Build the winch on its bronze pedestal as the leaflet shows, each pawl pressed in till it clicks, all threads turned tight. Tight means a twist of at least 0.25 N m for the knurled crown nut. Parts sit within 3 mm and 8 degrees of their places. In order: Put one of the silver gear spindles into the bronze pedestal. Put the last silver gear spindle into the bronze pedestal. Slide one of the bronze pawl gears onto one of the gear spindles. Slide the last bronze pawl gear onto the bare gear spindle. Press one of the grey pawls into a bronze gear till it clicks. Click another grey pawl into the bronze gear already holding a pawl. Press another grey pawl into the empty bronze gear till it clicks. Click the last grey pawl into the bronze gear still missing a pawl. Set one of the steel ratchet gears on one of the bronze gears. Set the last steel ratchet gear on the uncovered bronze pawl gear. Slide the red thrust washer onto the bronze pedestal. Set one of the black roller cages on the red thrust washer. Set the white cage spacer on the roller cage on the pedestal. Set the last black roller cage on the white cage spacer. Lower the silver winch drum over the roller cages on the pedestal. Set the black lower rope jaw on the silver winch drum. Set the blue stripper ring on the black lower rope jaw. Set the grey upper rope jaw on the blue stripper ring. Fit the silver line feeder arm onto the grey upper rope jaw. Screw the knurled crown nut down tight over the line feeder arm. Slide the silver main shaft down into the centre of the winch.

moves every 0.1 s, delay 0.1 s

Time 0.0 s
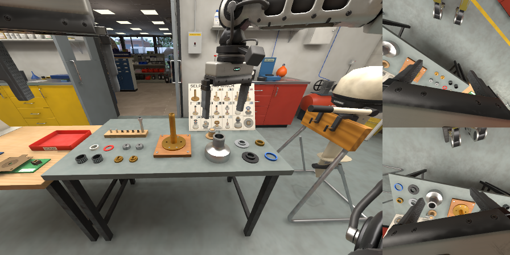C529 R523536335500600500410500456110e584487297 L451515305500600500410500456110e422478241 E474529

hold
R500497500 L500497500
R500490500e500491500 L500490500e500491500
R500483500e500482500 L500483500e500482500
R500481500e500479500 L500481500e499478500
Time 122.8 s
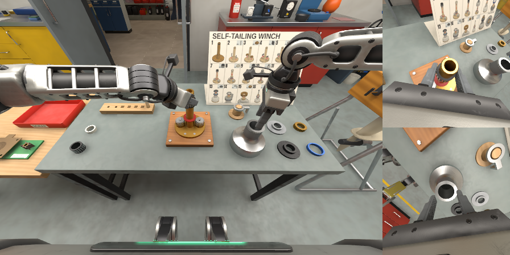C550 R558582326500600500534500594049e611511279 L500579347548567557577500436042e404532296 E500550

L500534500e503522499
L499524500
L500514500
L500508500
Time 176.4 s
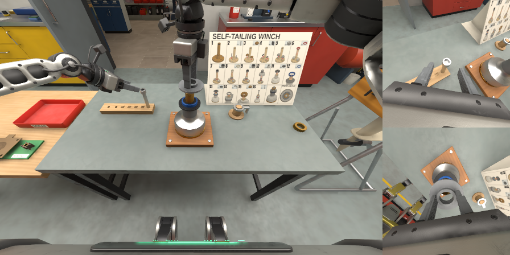C550 R498559346500600500534500594044e558505304 L438579372548567557576500435058e383531275 E500550

R499507500
R501504500
R501502500
hold
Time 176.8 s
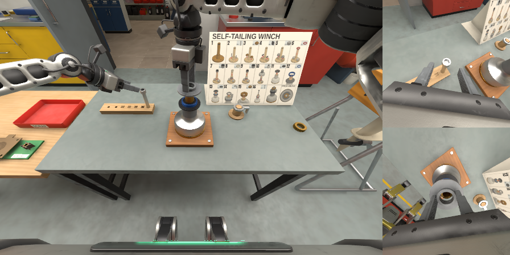C550 R498562346500600500534500594044e557506304 L438579372548567557576500435058e383531275 E500550

hold
hold
R500503501
R500508501
R500514501
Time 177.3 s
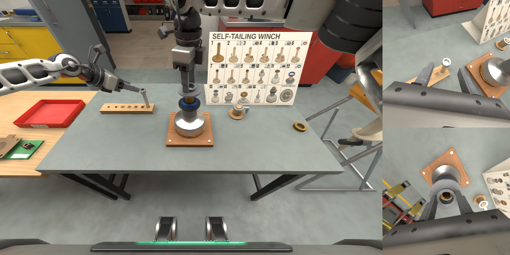C550 R498563346500600500534500594044e557507305 L438579372548567557576500435058e383531275 E500550

R500519500
R500519500
R500516500
R500511500
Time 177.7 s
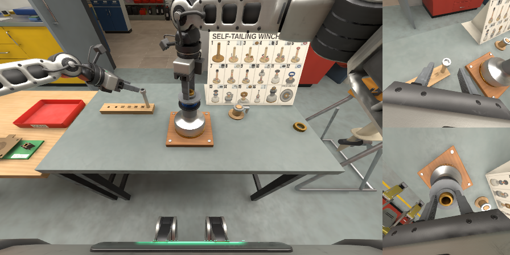C550 R498571346500600500534500594044e557510305 L438579372548567557576500435058e383531275 E500550

R500507500
R500503500
hold
hold
R500502500500500500524
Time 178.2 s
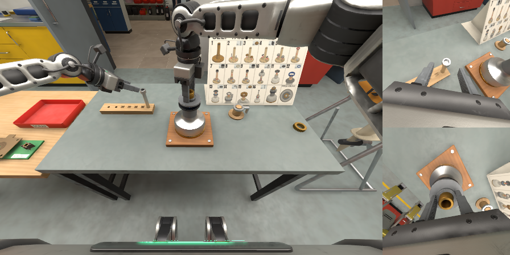C550 R498573346500600500534500594044e557512306 L438579372548567557576500435058e383531275 E500550

hold
hold
hold
R500493500
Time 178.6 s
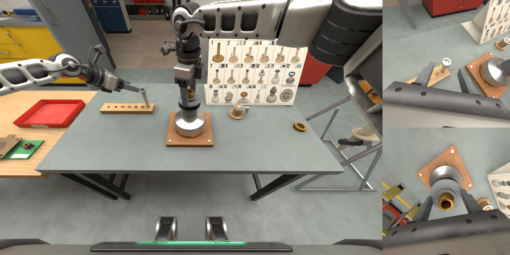C550 R498573346500600500534500594068e557512306 L438579372548567557576500435058e383531275 E500550

R500481500
R502473501
R507471502
R516480506500498500500
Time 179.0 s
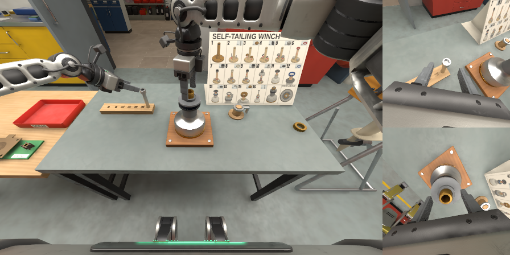C550 R498567346500600500534500594068e557509305 L438579372548567557576500435058e383531275 E500550

R527496511500495500500
R537510515500493500500
R543519518500493500500
R546523518500493500500e526510499
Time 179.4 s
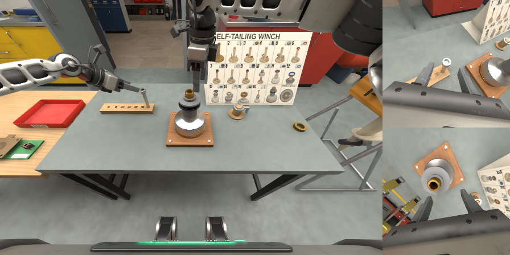C550 R509563351500600500528500596068e565508304 L438579372548567557576500435058e383531275 E500550

R547523518500492500500
R546522518500492500500
R546523519500492499500
R547523519500492499500
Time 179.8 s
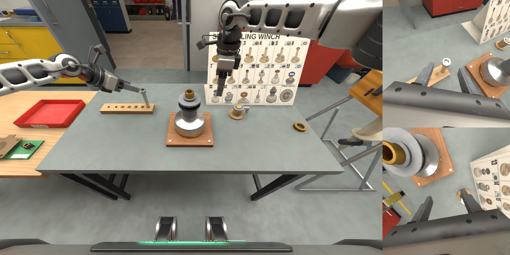C550 R529573359499600500516500599068e576514304 L438579372548567557576500435058e383531275 E500550

R546523519500493500500
R544525518500493500500
R539529516501493500500
R529531512501495500500
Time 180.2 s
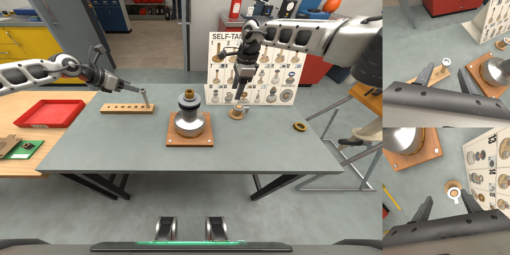C550 R549584367500600500505500600068e581521303 L438579372548567557576500435058e383531275 E500550

R517529506
R506523503500499499500
R501515501
R500508500
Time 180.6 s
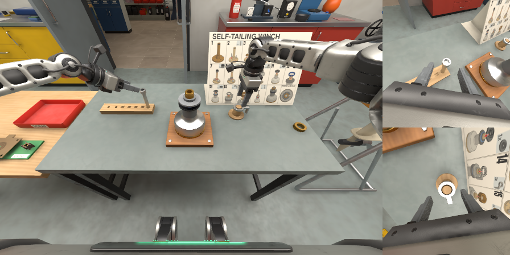C550 R558596370500600500500500600068e581528304 L438579372548567557576500435058e383531275 E500550

R500504500
R500502500
hold
hold
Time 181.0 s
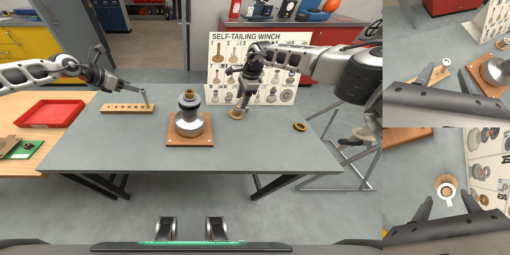C550 R558599371500600500500500600068e581530304 L438579372548567557576500435058e383531275 E500550

hold
R500509500
R500517501
R500518501
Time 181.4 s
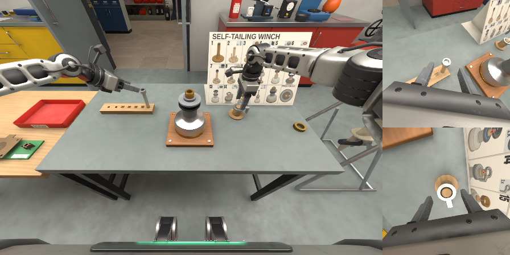C550 R558601371500600500500500600068e581530304 L438579372548567557576500435058e383531275 E500550

R499514500
R499509500
R500505500
R501502500
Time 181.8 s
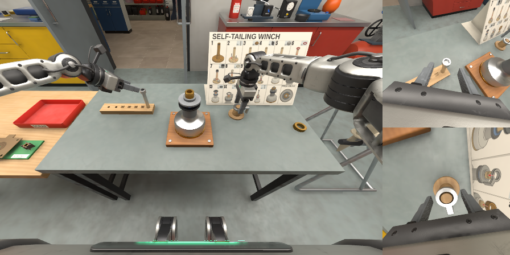C550 R558607371500600500500500600068e579534304 L438579372548567557576500435058e383531275 E500550

hold
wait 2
R500500500500499500460
R500500500500499500460
R500500500500500500460
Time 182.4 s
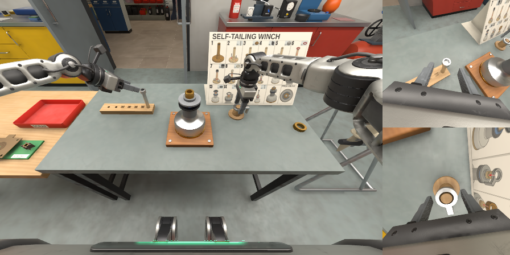C550 R558607371500600500500500600068e579534304 L438579372548567557576500435058e383531275 E500550

R500500500500500500490
R500493500500500500490
R500481500500500500490
R496467499
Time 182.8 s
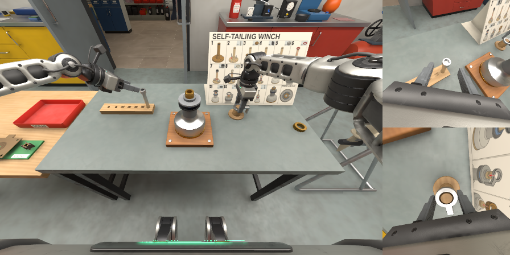C550 R558606371500600500499500600051e580534304 L438579372548567557576500435058e383531275 E500550

R490456496
R482451493
R475453489e499471498
R470456487
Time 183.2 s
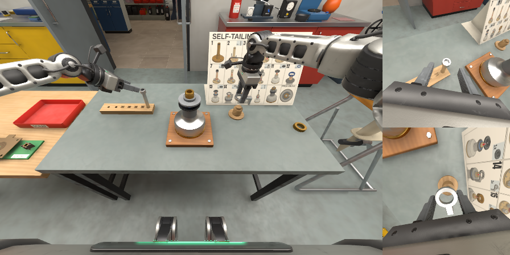C550 R554589369500600500499500600051e582524303 L438579372548567557576500435058e383531275 E500550

R468457487
R466458487
R465460486500501500500
R463463484
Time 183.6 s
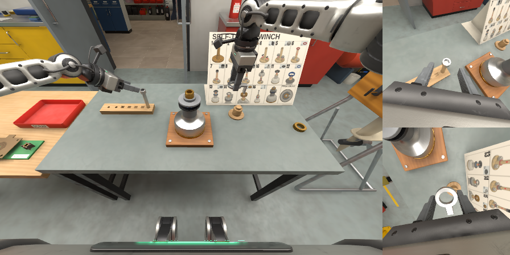C550 R540570363500600500499500600051e579514303 L438579372548567557576500435058e383531275 E500550

R459468483
R456475482
R453482481
R452487480
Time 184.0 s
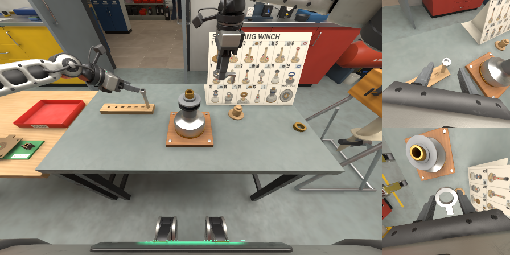C550 R522556356501600500500500600051e571506303 L438579372548567557576500435058e383531275 E500550

R452493480e470491500
R459501484
R471510489
R484518493
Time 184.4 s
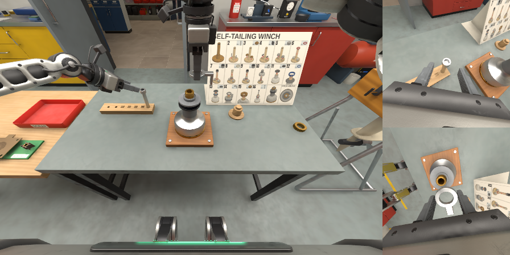C550 R502552348501600501500499600051e559503303 L438579372548567557576500435058e383531275 E500550

R494524497
R499522500
R501515500
R500508500
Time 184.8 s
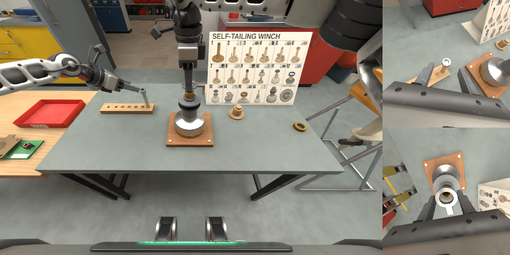C550 R498562346500600500500500600051e557506304 L438579372548567557576500435058e383531275 E500550

R500504500
R500502500
hold
hold
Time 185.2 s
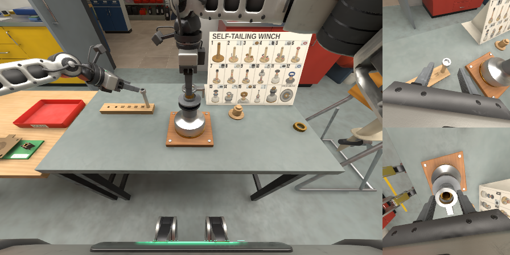C550 R498564346500600500500500600051e557508305 L438579372548567557576500435058e383531275 E500550

R500504500
R499507500
R499509500
R499508500
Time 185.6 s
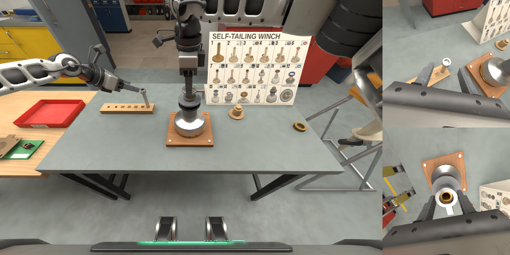C550 R498566346500600500500500600051e557508305 L438579372548567557576500435058e383531275 E500550

R500508500
R500508500
R500507500
R500505500
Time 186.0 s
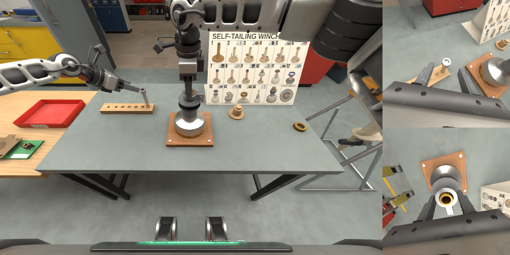C550 R498570346500600500500500600051e557510306 L438579372548567557576500435058e383531275 E500550

hold
R500501500
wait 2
R500502500500500500515
hold
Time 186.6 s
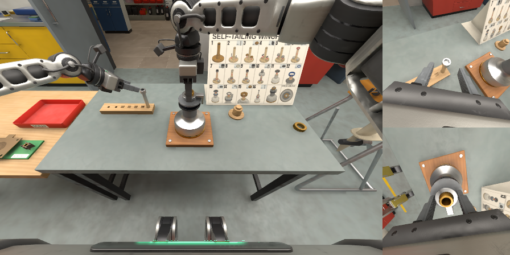C550 R498571346500600500500500600051e557511306 L438579372548567557576500435058e383531275 E500550

hold
hold
R500493500
R501481500
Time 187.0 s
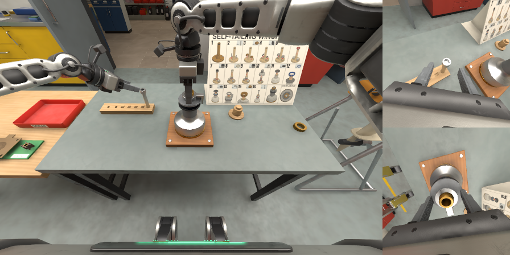C550 R498571346500600500500500600066e557511306 L438579372548567557576500435058e383531275 E500550

R504474500
R511475500500499500500
R523484501500497500500
R537499501500496500500
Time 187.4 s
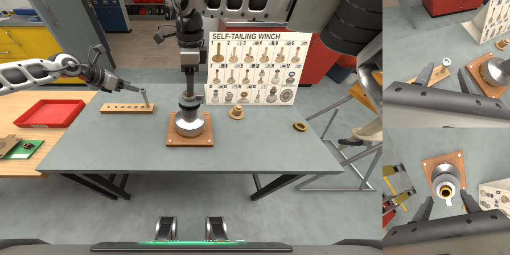C550 R500562346500600500500500600066e559507304 L438579372548567557576500435058e383531275 E500550

R546510501500494500500
R550515501499494500500e542504492
R552516501499494500500
R552517501500494500500
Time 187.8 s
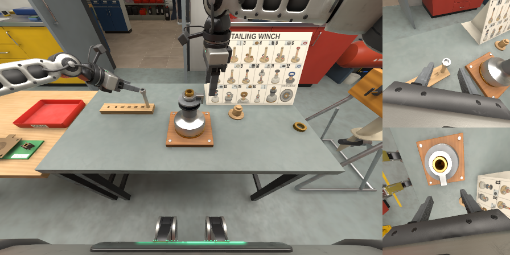C550 R518565346500600500492500600066e575508302 L438579372548567557576500435058e383531275 E500550

R553518500500494500500
R553517500500494499500
R552516501500494499500
R551516501499494500500
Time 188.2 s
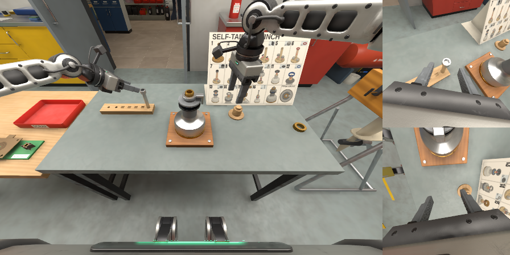C550 R542572347500600501483499598066e593512296 L438579372548567557576500435058e383531275 E500550

R552517501499494500500
R553517501500494500500e525509481
R553517501500494500500e522507481
R552516501500494500500
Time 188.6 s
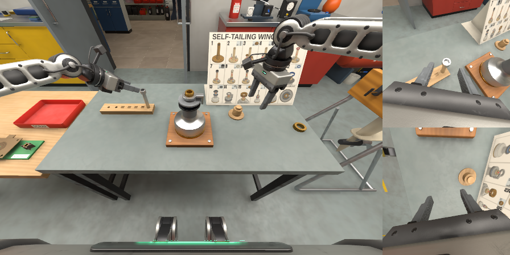C550 R567580347500600500472500596066e607518286 L438579372548567557576500435058e383531275 E500550

R552517501500494499500
R552517501500494499500
R552517501500494500500
R552517501500494500500
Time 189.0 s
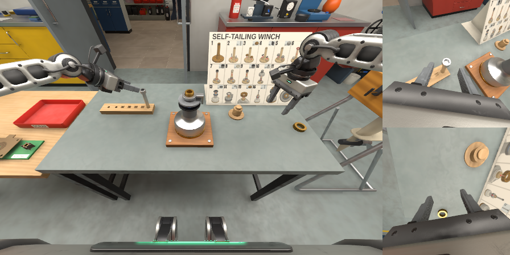C550 R588587348500600500464500593066e613522281 L438579372548567557576500435058e383531275 E500550

R552516501500494500500
R552516501500494500500
R551518501501494499500
R547520501501494499500
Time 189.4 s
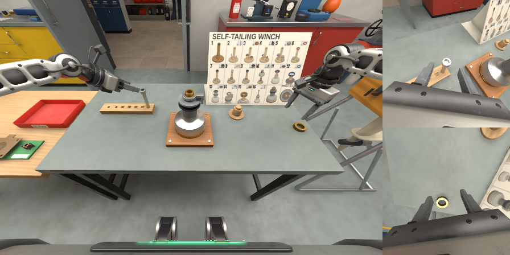C550 R614595348499600500455500589066e616528277 L438579372548567557576500435058e383531275 E500550

R537522501500495500500
R523523501
R511521501
R504514500
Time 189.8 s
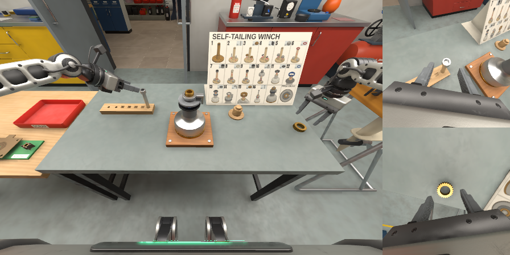C550 R627604348499600500450500587066e614532280 L438579372548567557576500435058e383531275 E500550

R501508500
R500504500
R500503500
R500501500
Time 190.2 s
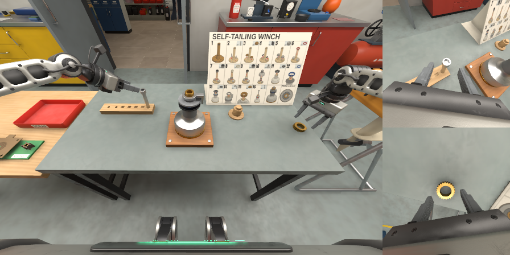C550 R628608349500600500450500587066e613534281 L438579372548567557576500435058e383531275 E500550

hold
hold
hold
R500510499
R500519499
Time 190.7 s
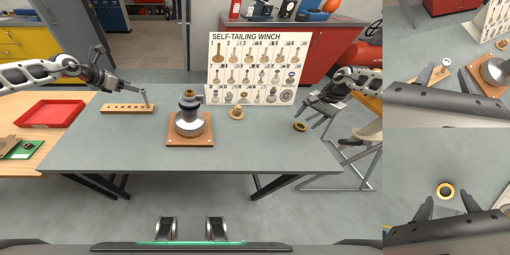C550 R628608349500600500450500587066e613534281 L438579372548567557576500435058e383531275 E500550

R500520499
R500515500
R500510500
R500506500
